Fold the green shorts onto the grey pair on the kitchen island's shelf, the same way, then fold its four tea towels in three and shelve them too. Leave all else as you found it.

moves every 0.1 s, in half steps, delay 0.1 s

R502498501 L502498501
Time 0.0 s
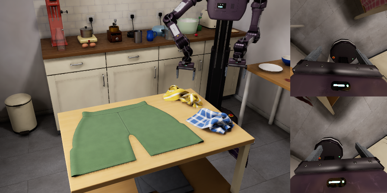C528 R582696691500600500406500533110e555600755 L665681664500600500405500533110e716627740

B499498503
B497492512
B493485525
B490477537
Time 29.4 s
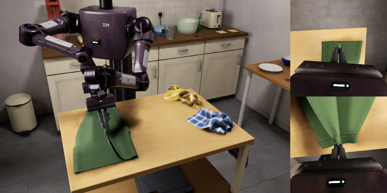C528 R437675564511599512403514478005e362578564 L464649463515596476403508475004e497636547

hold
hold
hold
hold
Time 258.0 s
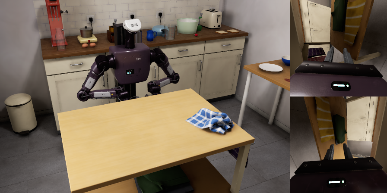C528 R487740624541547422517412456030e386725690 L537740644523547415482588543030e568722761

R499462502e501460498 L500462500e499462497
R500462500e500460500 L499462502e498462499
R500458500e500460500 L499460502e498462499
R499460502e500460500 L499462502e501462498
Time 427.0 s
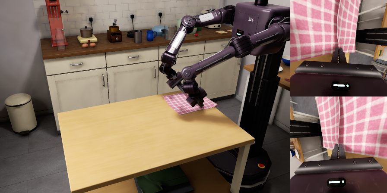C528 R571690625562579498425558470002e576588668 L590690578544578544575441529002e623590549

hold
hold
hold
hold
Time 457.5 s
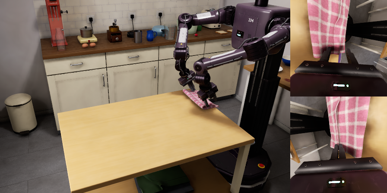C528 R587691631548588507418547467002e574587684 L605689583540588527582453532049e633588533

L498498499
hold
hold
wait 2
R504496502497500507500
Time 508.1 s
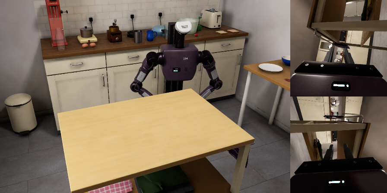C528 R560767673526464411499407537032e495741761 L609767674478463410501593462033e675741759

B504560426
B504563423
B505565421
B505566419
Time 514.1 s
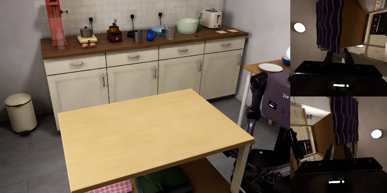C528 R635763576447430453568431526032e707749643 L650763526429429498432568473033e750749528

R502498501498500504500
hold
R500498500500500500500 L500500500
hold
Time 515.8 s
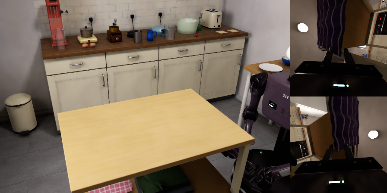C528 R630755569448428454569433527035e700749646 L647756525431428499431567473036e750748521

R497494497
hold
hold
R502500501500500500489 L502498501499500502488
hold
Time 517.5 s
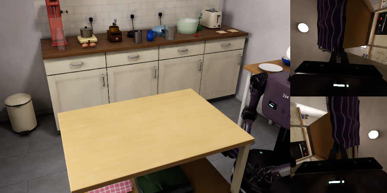C528 R630755569448428454569433527012e699749646 L647756525431428499430567473012e750749521

hold
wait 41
R502500501500500500494 L502498501500500500488
R502500501500500500494
R502498501500500500494
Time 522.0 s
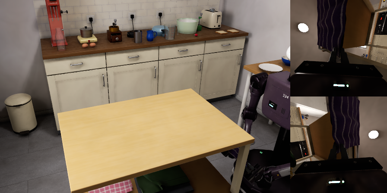C528 R630755569448428454569433527010e699749646 L647756525431428499430567473012e750748521

R502498501500500500495
hold
hold
hold
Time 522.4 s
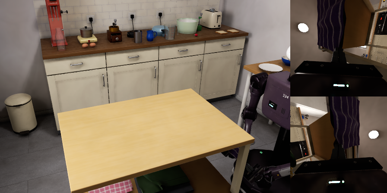C528 R630755569448428454569433527002e699749647 L647756525431428499430567473002e750748521

hold
hold
hold
hold
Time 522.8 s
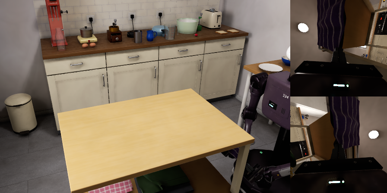C528 R630755569448428454569433527002e699749647 L647756525431428499430567473002e750748521

hold
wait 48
R504496502502500494500 L504496500502500494500
R509494504506500487500 L512492503504500486500
R518494508508498482500 L520490509506500481500
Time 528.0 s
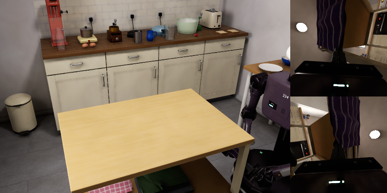C528 R631754569444433452564428525002e699748652 L648755525426433497435572475002e753747516

R522492510510498476500 L524490510509498475500
R522490510512500472500 L524488510510498472500
R523490508512500472500 L524488510510500472500
R523488508510500472500 L522486510512502472500
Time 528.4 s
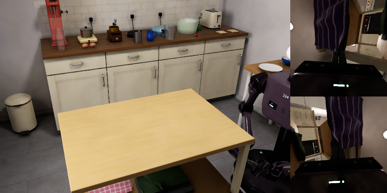C528 R636752571432450446548414519002e697742667 L653752528414450492452586481002e764741504

R520486509509500474500 L519486506512500472500
R518484508511500474500 L518484508510500472500
R517484505511500474500 L518484508509500474500
R515486505508500477500 L515486506509500480500
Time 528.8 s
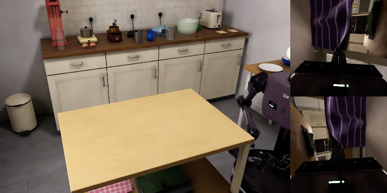C528 R640749573423470443529405511002e698736678 L657749529405470489471595488002e772733495

R511490505505500485500 L509490504506500485500
R506494502503500493500 L506494502
L502498501502500496500
hold
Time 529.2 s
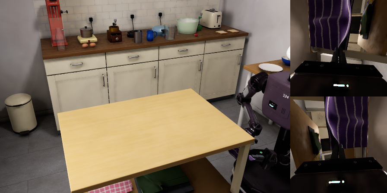C528 R641748573422475443524403509002e698734681 L658748530404475488476597490002e774730493

hold
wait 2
R499498502
hold
L501500498
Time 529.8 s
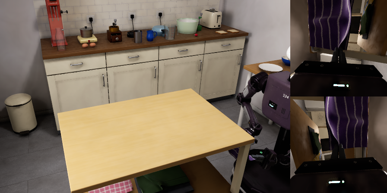C528 R641748573422475443524403509002e698734681 L658748529404475488476597490002e774730493

hold
L500498500
hold
R500498500
R500494500e491494500 L502494501
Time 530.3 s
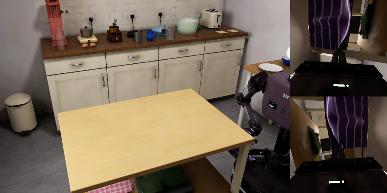C528 R641748573422475443524403509002e698734681 L658748529404475488476597490002e774730493

R501486503e491486500 L502486501e495486496
R501480503e497480501 L502480501e493480495
R500474500e500474500 L502474501e498474499
R500466500e501468498 L502468501e500468500
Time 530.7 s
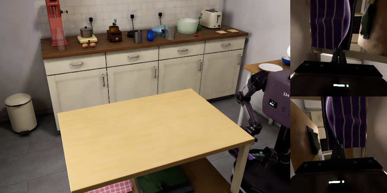C528 R640744573422475443524403509002e696730681 L658744529404475488476597490002e773726492

R502460501e500462500 L500462500e500462500
R502456501e499458502 L500456500e501458498
R502450501e499456502 L502450501e502456496
R502448501e498456504 L502448501e502456496
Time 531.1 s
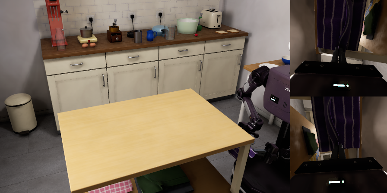C528 R640734573422475443524403509002e696721681 L658734529404475488476597490002e773717492

R502456501e499458502 L502454501e501458498
R500458500e500460500 L502458501e500460500
R500458500e500460500 L502458501e500460500
R502460501e500460500 L502458501e500460500
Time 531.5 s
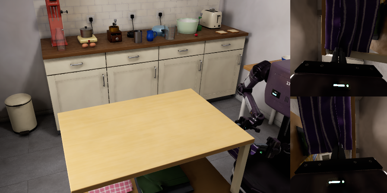C528 R640724573422475443524403509002e696712682 L658724529404475488476597490002e773708492

R502460501e500460500 L502460501e500460500
R502460501e500460500 L500462500e499462502
R502458501e500460500 L500460500e500460500
R502460501e500460500 L501458503e500460500
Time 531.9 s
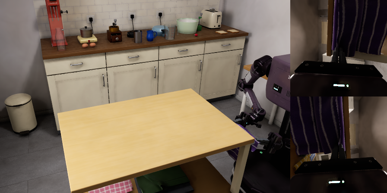C528 R640714573422475443524403509002e696703682 L658714529404475488476597490002e773699492

R502458501e500460500 L501456503e500460500
R500458500e500460500 L502458501e500460500
R500460500e500460500 L502462501e500460500
R502462501e501460498 L502462501e500460500
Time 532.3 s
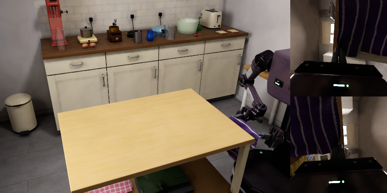C528 R640706573422475443524403509002e696694682 L658707529404475488476597490002e773690492

R502458501e500460500 L500456500e500460500
R502458501e500460500 L500456500e500460500
R502460501e500460500 L502460501e500460500
R502460501e500460500 L502462501e500460500
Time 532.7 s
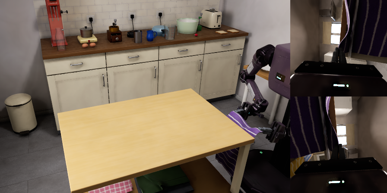C528 R640697573422475443524403509002e696685681 L658697529404475488476597490002e773681492

R502460501e500460500 L502462501e500460500
R502458501e500460500 L502458501e500460500
R502458501e500460500 L502458501e500460500
R502460501e500460500 L502460501e500460500
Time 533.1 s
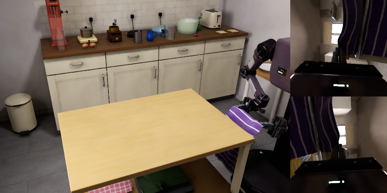C528 R640688573422475443524403509002e696676681 L658689529404475488476597490002e773672492

R502458501e500460500 L502458501e500460500
R502460501e500460500 L502458501e500460500
R502460501e500460500 L502458501e500460500
R502460501e502460501 L502462501e500460500
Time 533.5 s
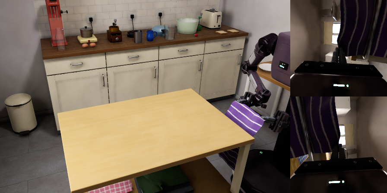C528 R640680573422475443524403509002e696667681 L658680529404475488476597490002e773663492

R502460501e502460501 L502462501e500460500
R502460501e500460500 L502460501e500460500
R502456501e499458502 L502456501e500460500
R502458501e500460500 L502458501e500460500
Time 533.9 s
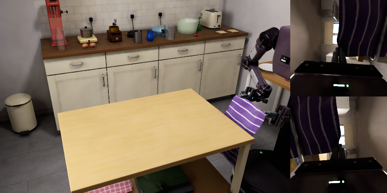C528 R640669573422475443524403509002e696658681 L658670529404475488476597490002e773654492

R502460501e500460500 L502460501e500460500
R502458501e500460500 L502458501e500460500
R502460501e500460500 L502458501e500460500
R502460501e500460500 L502460501e500460500
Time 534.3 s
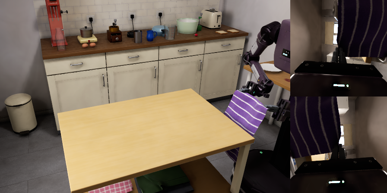C528 R640662573422475443524403509002e696649681 L658662529404475488476597490002e773645492

R502458501e500460500 L502460501e500460500
R502460501e500460500 L501460503e499460502
R501466503e501460498 L501466503e500462504
R501472503e502464496 L502472501e500466504
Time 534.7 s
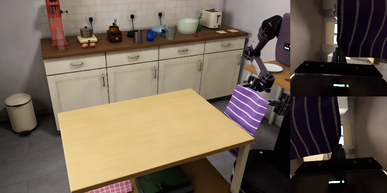C528 R640654573422475443524403509002e696640681 L658654529404475488476597490002e773637492

R502480501e501476498 L502480501e499476502
R502486501e500486500 L502486501e500486500
R502492501
hold
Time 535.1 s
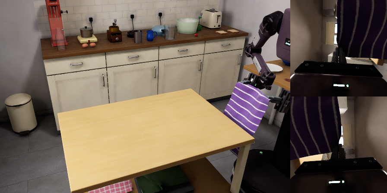C528 R640651573422475443524403509002e697637681 L658651529404475488476597490002e773633493

hold
hold
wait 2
B503497500
B510489500
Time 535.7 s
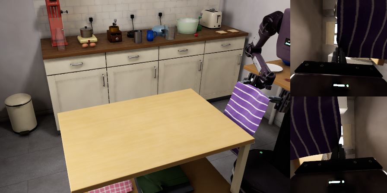C528 R640650573422475443524403509002e696637681 L657651529404475488476597490002e772633493

B521479500
B530470500
B536463499
B538460499
